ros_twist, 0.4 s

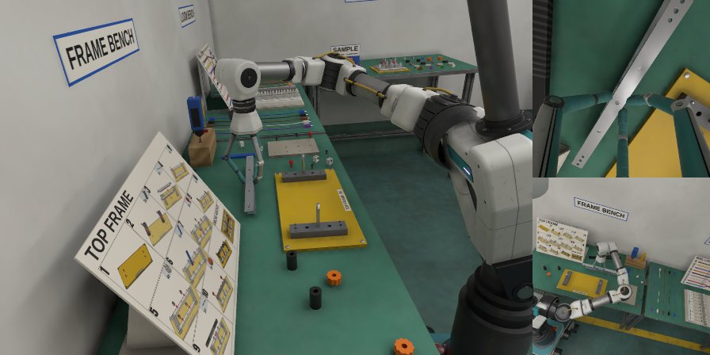R 598 -252 35, 0 -1 -100, -99 -12 0, 20, tips 0 -21 200, 10 9 198, -11 9 198. Base. Camera 444 651 510, 11 -88 -46, -99 -9 -7

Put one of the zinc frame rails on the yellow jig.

twist: {linear: {x: -0.115, y: 0.094, z: 0.003}, angular: {x: 0.00, y: 0.00, z: 0.00}}
gripper: {position: 0.005}
thumb: {thumb_x: 0.000, thumb_y: 0.000, thumb_z: 0.000}
index: {index_x: 0.000, index_y: 0.000, index_z: 0.000}
middle: {middle_x: 0.000, middle_y: 0.000, middle_z: 0.000}
cmd_vel: {linear: {x: 0.000, y: 0.000}, angular: {z: 0.000}}
